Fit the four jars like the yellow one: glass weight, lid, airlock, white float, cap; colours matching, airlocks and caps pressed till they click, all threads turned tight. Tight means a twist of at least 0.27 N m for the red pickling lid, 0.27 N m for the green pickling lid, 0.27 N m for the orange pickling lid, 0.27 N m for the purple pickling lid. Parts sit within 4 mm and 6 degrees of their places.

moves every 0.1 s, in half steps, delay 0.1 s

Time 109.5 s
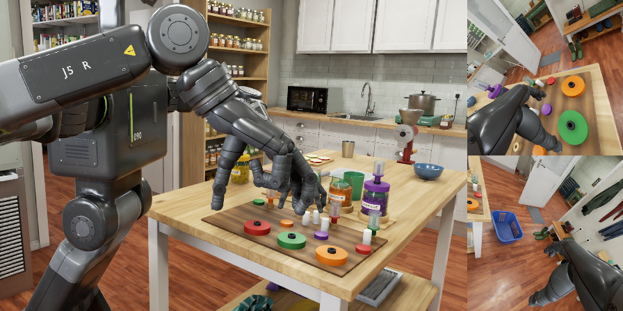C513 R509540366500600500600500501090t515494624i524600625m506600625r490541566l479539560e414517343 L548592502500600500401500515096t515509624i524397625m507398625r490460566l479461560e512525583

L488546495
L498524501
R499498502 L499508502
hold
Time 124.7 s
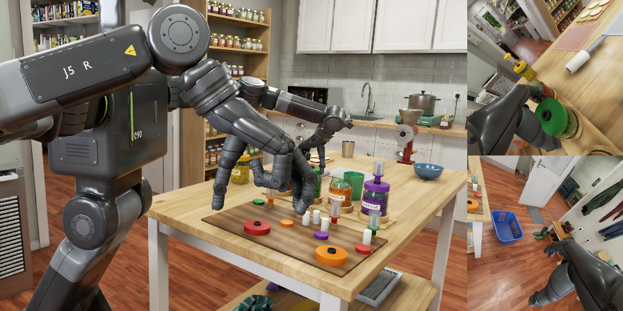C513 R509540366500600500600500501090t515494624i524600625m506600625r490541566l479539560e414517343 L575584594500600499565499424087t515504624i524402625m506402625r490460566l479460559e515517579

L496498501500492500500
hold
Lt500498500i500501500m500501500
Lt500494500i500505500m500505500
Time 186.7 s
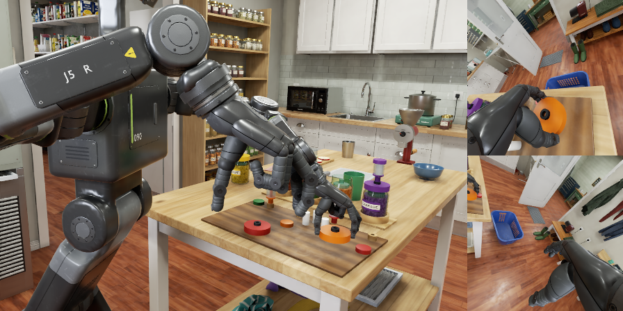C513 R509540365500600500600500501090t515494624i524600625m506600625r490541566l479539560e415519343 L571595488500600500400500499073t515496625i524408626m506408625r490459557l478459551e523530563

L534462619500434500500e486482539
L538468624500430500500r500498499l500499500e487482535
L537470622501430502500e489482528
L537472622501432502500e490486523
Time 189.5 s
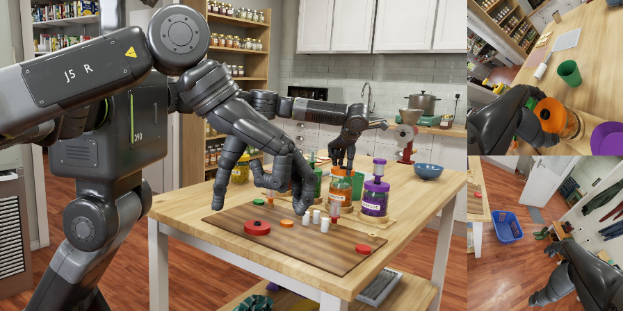C513 R509540366500600500600500501090t515494624i524600625m506600625r490541566l479539560e415519343 L598580573500600500512501401073t515496625i524408626m506408625r490457556l478458551e524524562

L496518501
L496518501
L498514501
L498510501
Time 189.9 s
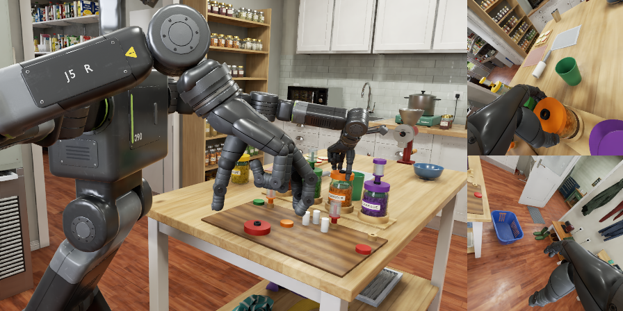C513 R509540366500600500600500501090t515494624i524600625m506600625r490541566l479539560e415519343 L598584573500600500512501401073t515496625i524408626m506408625r490457556l478458551e524526562

L498506501
L498502501499500498500
hold
hold
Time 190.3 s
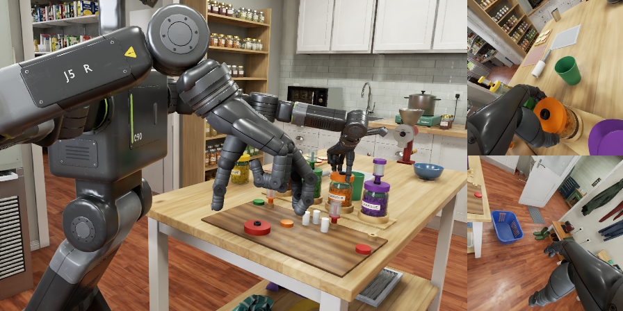C513 R509540366500600500600500501090t515494624i524600625m506600625r490541566l479539560e415519343 L598585573500600500513500401073t515496625i524408626m506408625r490457556l478458551e524527562

L498502501500506500500
L501502502500538500500
L499504502500574500500
L497504503500594500500
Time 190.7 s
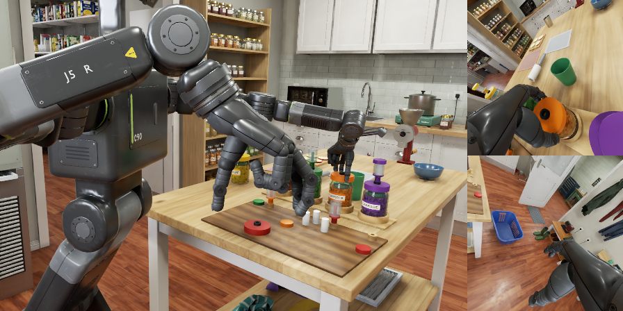C513 R509540366500600500600500501090t515494624i524600625m506600625r490541566l479539560e415519343 L598585573500600501488501401073t515496625i523408626m506408625r490457556l478458551e519526571

L497504503500598500500
L499506502501600502500t500467497m500516499
L498506501501600502500
L498506501500602500500
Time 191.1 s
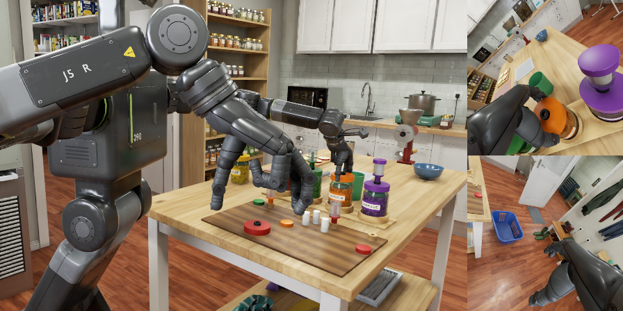C513 R508540366500600500600500501090t515494624i524600625m506600625r490541566l479539560e415519343 L598585573500600501433500425073t515496625i523408626m506408625r490457556l478458551e511526584

L498508501498600501500
L498508501498600501500
L498506501500598500500
L500506500500598500500
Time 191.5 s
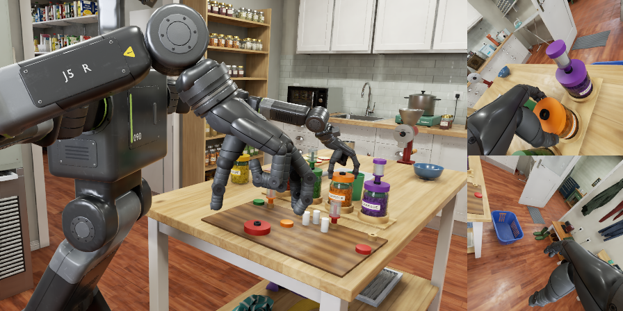C513 R508540366500600500600500501090t515494624i524600625m506600625r490541566l479539560e415519343 L598585573500600500401500486073t514496625i523408626m506408625r490457556l478458551e501525595

L500506500498594501500
L500506500498598501500
L502506501500602500500
L502506501502604499500
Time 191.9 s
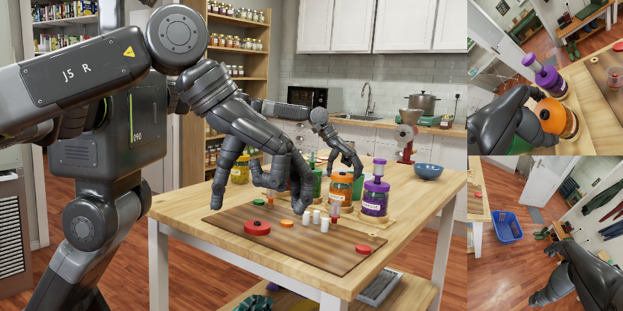C513 R508540366500600500600500501090t515494624i524600625m506600625r490541566l479539560e415519343 L598585574500600500418500558073t515497625i524408626m506408625r490457556l478458551e504529591

L501506498500578500500
L499506496498538501500
hold
hold
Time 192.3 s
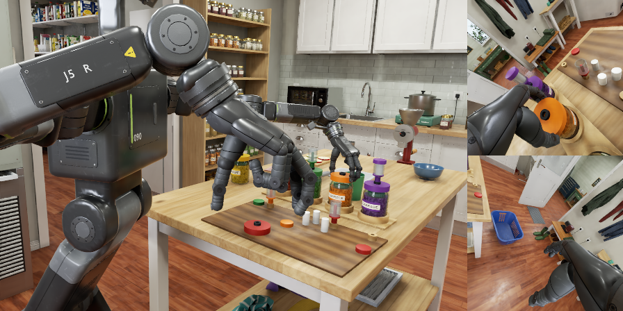C513 R509540366500600500600500501090t515494624i524600625m506600625r490541566l479539560e415519343 L598585574500600500443500582073t515497625i523409626m506409626r490457556l478458551e513530581

L500498500500500500500t501468497i499514500m500514499
L500500500t500484500i500506500m500507500
L499502498t500501500i500500501m500501500
L499502496502502499500t500501500i500499500m500499500
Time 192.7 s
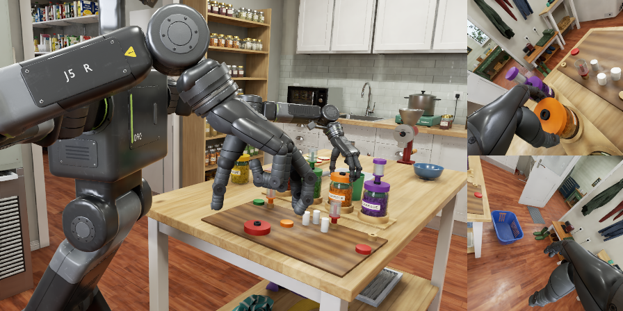C513 R509540366500600500600500501090t515494624i524600625m506600625r490541566l479539560e415519343 L598585574500600500443500582075t515499625i524408626m506409626r490457556l478458551e513530580

L499500498t500501500i500498500m500498500
L499496498t500501500i500497500m500497500
L500494500500496500500t500502500i500496500m500496500
L498494501500474500500t500503500m500496500
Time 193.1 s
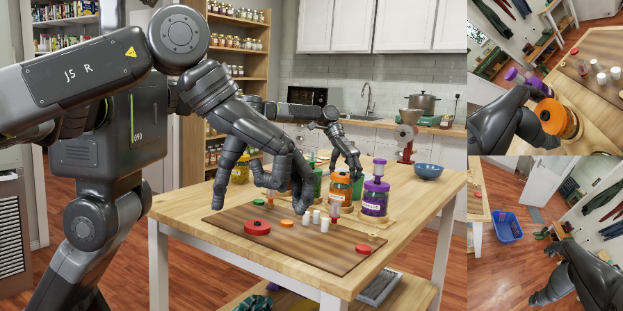C513 R509540366500600500600500501090t515494624i524600625m506600625r490541566l479539560e415519343 L599585573500600501444499583080t515502624i524406626m506406626r490457556l478458551e513530580

L496496501500450500500
L494496502499436498500
L496496501498430499500i500499500m500499500r500500503l501502503
L498498501498426499500r500501504l500501503
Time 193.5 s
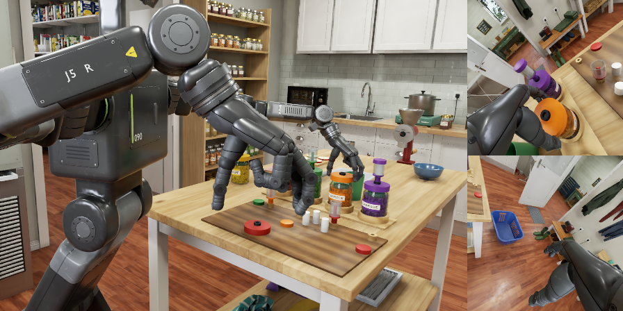C513 R509540366500600500600500501090t515494624i524600625m506600625r490541566l479539560e415519343 L598585574500600501419499559085t515504624i524404626m506403626r490457556l478458551e505530590

L499498498500424500500r500502507l500501504
L499498496500424500500i500499500r500501504l500501502
L499496498499424498500r500499504l501503504
L498498501499422498500r500500502l501502503e507512494
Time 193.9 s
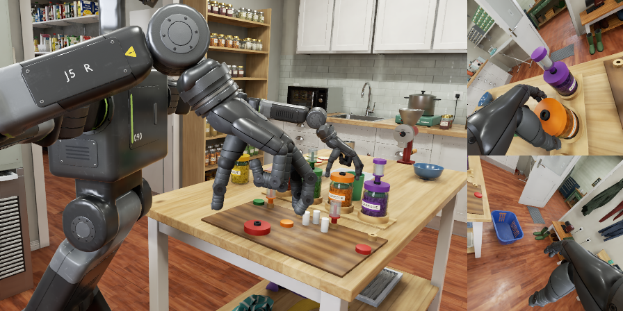C513 R509540366500600500600500501090t515494624i524600625m506600625r490541566l479539560e415519343 L598585573500600501400500510086t515504624i524402626m506403626r490459562l478460555e499527596

L498496501500414500500r500500502
L498498501498404501500l500500501
L500498500499396498500r500501501l500500501
L500498500500390500500r500501501
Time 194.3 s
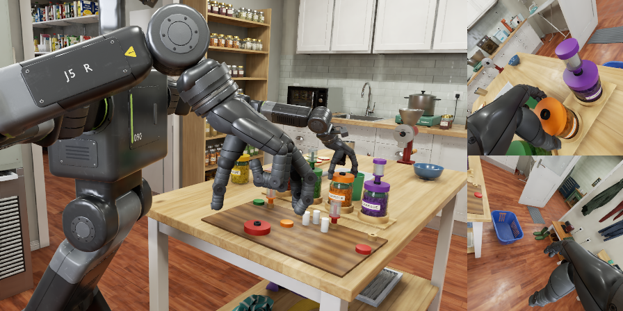C513 R509540366500600500600500501090t515494624i524600625m506600625r490541566l479539560e415519343 L598585574500600500419500442087t515504624i524402626m506403626r490459565l479462558e504530590

L499498498500388500500l500499501
L499498496501390502500r500500501e569502404
L497500497501400502500
L498496499501414502500
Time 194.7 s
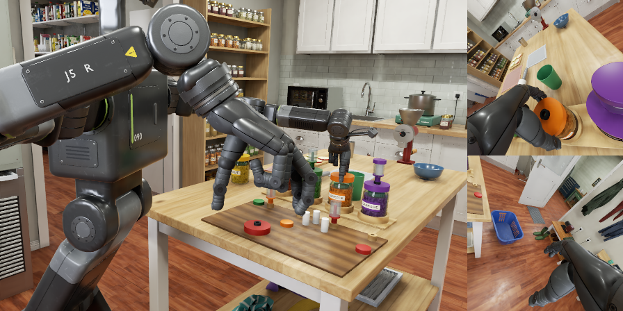C513 R509540366500600500600500501090t515494624i524600625m506600625r490541566l479539560e415519343 L598585573501600500481500402087t515504624i524402626m506403626r490460566l478461559e518531573

L496498501501424502500
L496498499500452500500
L496498499500480500500
hold
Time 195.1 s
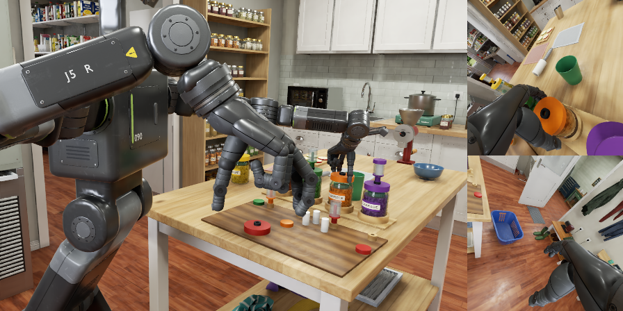C513 R509540366500600500600500501090t515494624i524600625m506600625r490541566l479539560e415519343 L598585573500600500517500402087t515504624i524402626m506403626r490459566l478461559e524531559

hold
hold
hold
Lt500495500i500503500m500504500
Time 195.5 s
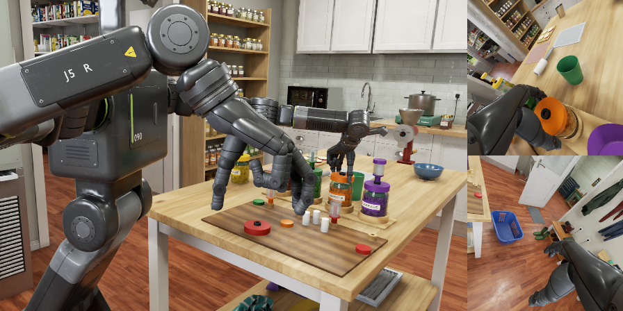C513 R509540366500600500600500501090t515494624i524600625m506600625r490541566l479539560e415519343 L598585573500600500518500402087t515504624i524402626m506403626r490459566l478461559e524531559

hold
Lt500495500m500504500
Lt500496500i500503500m500499500
Lt500495500
Li500498500
L498500501t500490500i499503500m500505499r500500499
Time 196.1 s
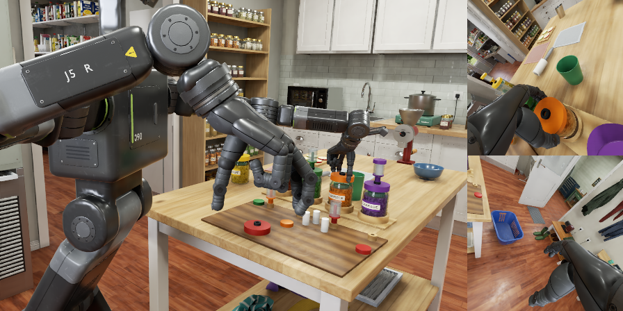C513 R509540366500600500600500501090t515494624i524600625m506600625r490541566l479539560e415519343 L598585573500600500517500402077t516497624i524405626m506404626r490459566l478461559e524531559

L498504501t500479499i499511501m500512499r500500497l501500497
L499506502t501468497i499517501m500518498
L499506502m500516499r500500497
Lt502467495i499518500m500518498r500500497l501500498
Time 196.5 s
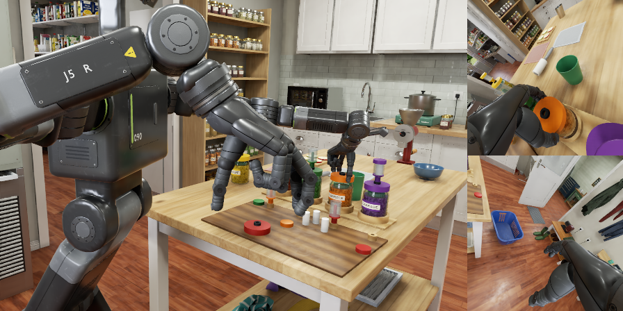C513 R509540366500600500600500501090t515494624i524600625m506600625r490541566l479539560e415519343 L598585573500600500518500402073t515495624i524406626m506407625r490460563l479461557e524531558

Li499517500l500500498
L499506502500518500500r500500497l500500498
L499506502500554500500l500500498
L499506504500584500500r499500497l500499498
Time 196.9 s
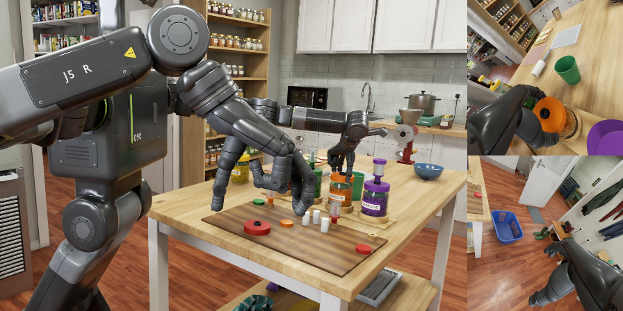C513 R509540365500600500600500501090t515494624i524600625m506600625r490541566l479539560e415519343 L598585573500600500502500400073t515495624i524407626m506407625r491460560l479461554e521532565

L497506505500598500500
L499506504500598500500
L499506502501598502500t502466496r500499498l500499498
L501506502501598502500
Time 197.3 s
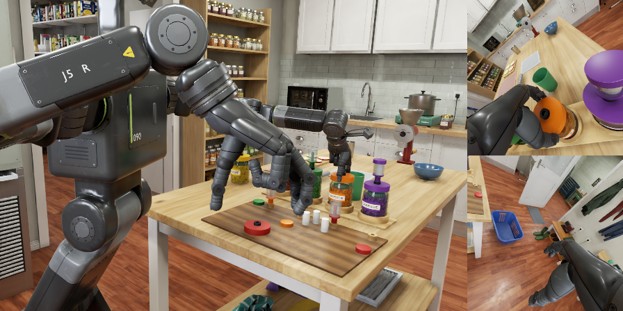C513 R508540366500600500600500501090t515494624i524600625m506600625r490541566l479539560e415519343 L598586573500600500446500416073t515495624i524407626m506407625r490460558l478460553e512533581

L501506502500600500500
L501506502500600500500r500498499l500499499
L500506500500600500500
L502506499498600501500
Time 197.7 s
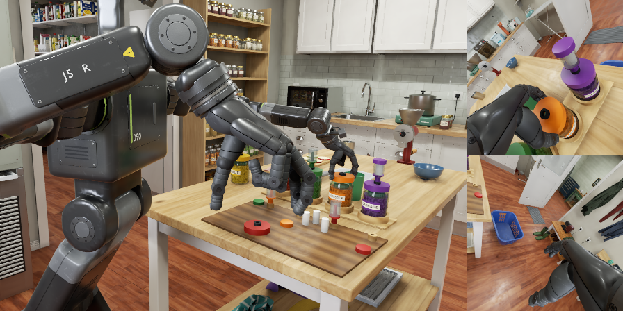C513 R508540366500600500600500501090t515494624i524600625m506600625r490541566l479539560e415519343 L598586573500600501405500470073t515496624i524407626m506408625r490458556l478458551e502531593

L502506499498600501500
L502506499500598500500
L502506499500598500500
L502506499500600500500
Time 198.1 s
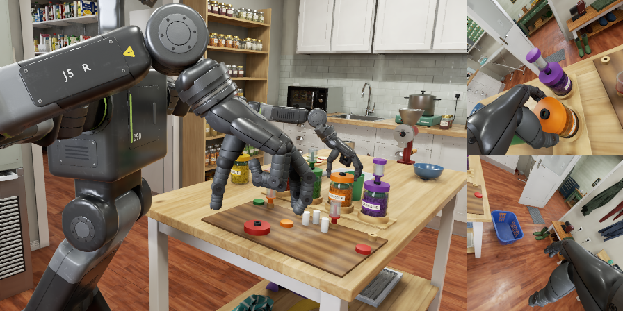C513 R508540366500600500600500501090t515494624i524600625m506600625r490541566l479539560e415519343 L598586574499600501407499538073t515496624i524408626m506408625r490457556l478458550e500531594

L503508497498594499500
L501506496498562499500
L500506494
hold
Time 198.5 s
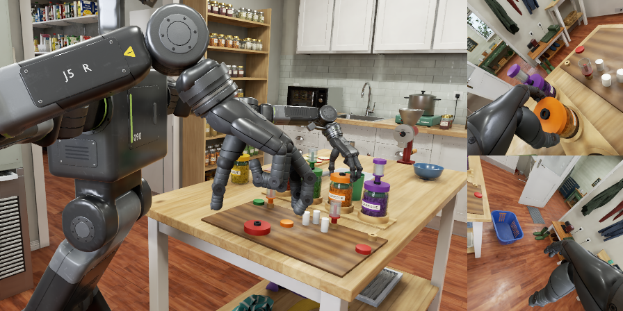C513 R509540366500600500600500501090t515494624i524600625m506600625r490541566l479539560e415519343 L598586574500600500439500579073t516496624i524408626m506409625r490457556l478458550e511533582

L499506496500502500500
hold
L500500500500500500500t501473498i499511500m500511499
L499500498t500491500i500504500m500504500
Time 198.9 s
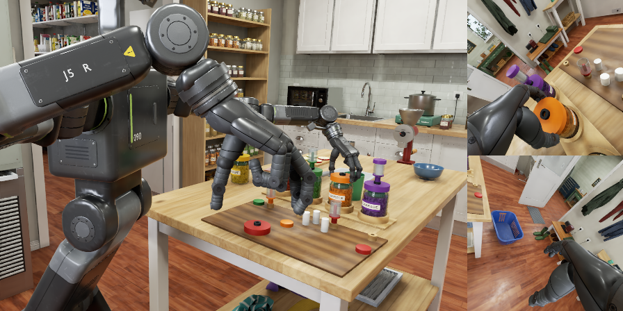C513 R509540366500600500600500501090t515494624i524600625m506600625r490541566l479539560e415519343 L598586574500600501439500579073t516496624i524408626m506408625r490457556l478458550e511533582

L501502496500502500500t500501500i500499500m500499500
L499500496t500501500
L499498496t500501500i500498500m500498500
L499494498t500501500i500497500m500497500
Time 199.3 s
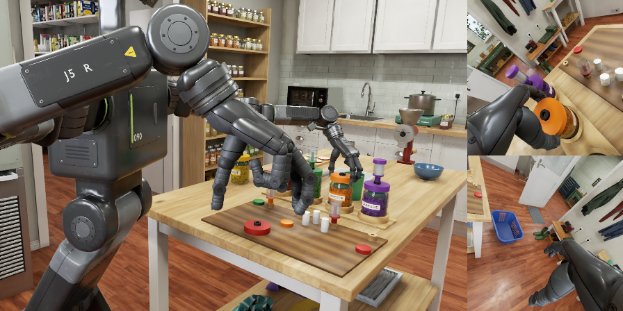C513 R509540366500600500600500501090t515494624i524600625m506600625r490541566l479539560e415519343 L598586574500600501440500580078t515500624i524407625m506407625r490457556l478458550e511533582

L499494498500494500500t500505500i500494500m500494500r500501501l500501501
L498494501500468500500t500507500i500494500r500501502l501503503
L497496503500440500500t500505500i500498500m500498500r500502506l500501504
L495496504500426500500t500501500i500501500r500501504l501502504
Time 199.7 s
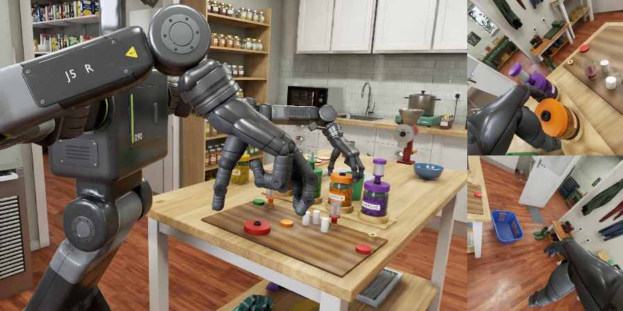C513 R509540366500600500600500501090t515494624i524600625m506600625r490541566l479539560e415519343 L599586574500600501424499565091t515507624i524400625m506402625r490459558l478460553e505534588

L496496499499422498500t500498500l501501505
L497498497498422499500r500502503l501501504
L499498496498420499500r500502503l500500503
L499498498500418500500t500499501r500501503l500500502
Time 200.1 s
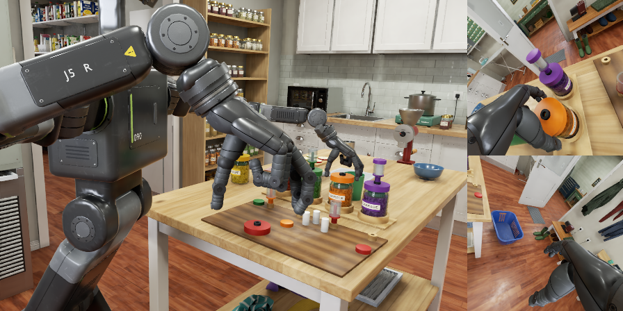C513 R509540366500600500600500501090t515494624i524600625m506600625r490541566l479539560e415519343 L598585574500600501403500523088t515505624i524402625m506402625r490460562l479461558e499532595

L500498500500414500500
L500498500499408498500r500499501
L500498500499394498500r500499501
L499496498500386500500r500499501
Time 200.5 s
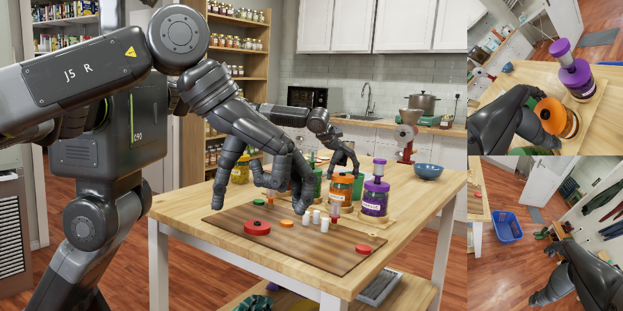C513 R509540366500600500600500501090t515494624i524600625m506600625r490541566l479539560e415519343 L598586573500600500412500452087t515504625i524402625m506402625r490460565l479461559e502533592

L499496498500382500500r500500501
L499498498500384500500e571504410
L498500499501390502500
L498498499501402502500
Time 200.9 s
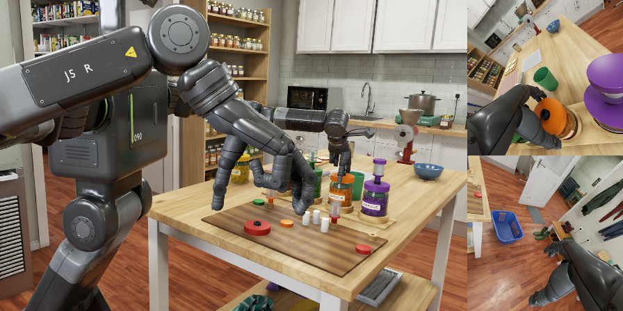C513 R509540366500600500600500501090t515494624i524600625m506600625r490541566l479539560e415519343 L598585573501600500464500407087t515504625i524402625m506402625r490460566l479461559e512535580

L495500497501434502500
L496498499
hold
L497498503500500500500
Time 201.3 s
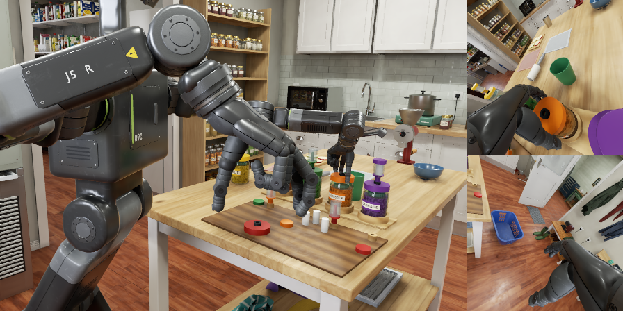C513 R509540366500600500600500501090t515494624i524600625m506600625r490541566l479539560e415519343 L598585573500600500502500400087t515504625i524402625m506402625r490460566l479461559e521534565

Li500502500m500503501
Lt500497500i500505500m500506501
hold
Li500504500m501504500
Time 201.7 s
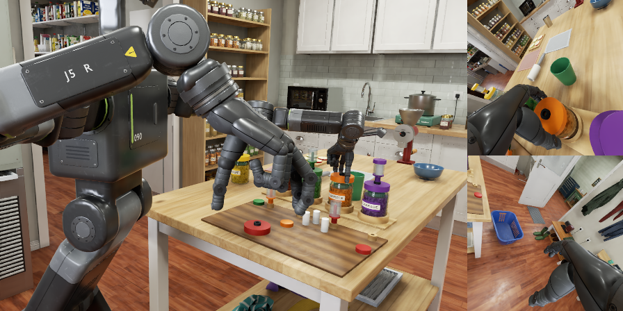C513 R509540366500600500600500501090t515494624i524600625m506600625r490541566l479539560e415519343 L598585573500600500502500400081t516502625i524406625m506406626r490460566l479461559e521534565

Lt499497499i500499500m501499499
hold
Lt500497500m500499500
Lt500495500
Lt500494500
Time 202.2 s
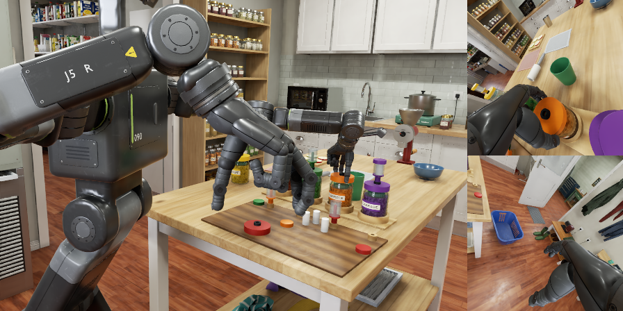C513 R509540366500600500600500501090t515494624i524600625m506600625r490541566l479539560e415519343 L598585573500600500502500400078t515498624i524405625m506405625r490460566l479461559e521534565

L498500501t500499500
L498502501t500491501i499506501m500506500r500499499
L497504503t501478499i499513501m500512499r500500497l501499498
L499506502t502467497i499518501m500517499
L498506501t502468496r500500497l501499497
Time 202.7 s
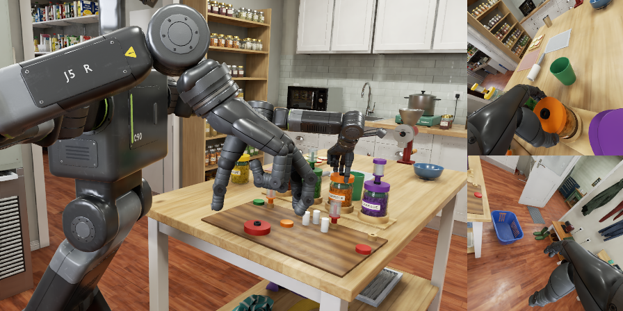C513 R509540366500600500600500501090t515494624i524600625m506600625r490541566l479539560e415519343 L598586573500600500502500400074t515495625i524406626m506406625r490460564l479461558e521534565

Lt502467495i499517500m500517498r500500497
L499506502i499518500l500500498
L499506502500504500500t502468496r500500497l500500498
L499506502500534500500
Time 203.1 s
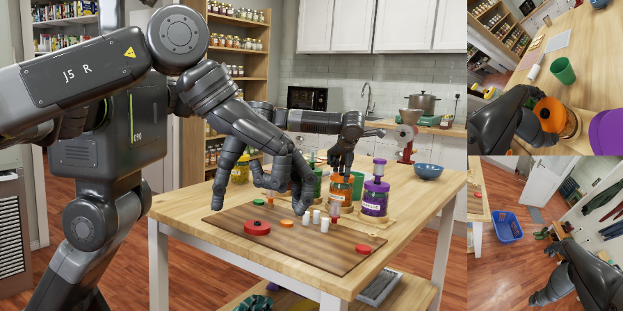C513 R509540366500600500600500501090t515494624i524600625m506600625r490541566l479539560e415519343 L598586573501600500502500400073t515495624i524407625m506407625r491460561l479460555e521535564

L499506502501572502500r500500497l500499498
L499506504499594502500
L499506504498600501500r499499498l500499498
L499506502500600500500
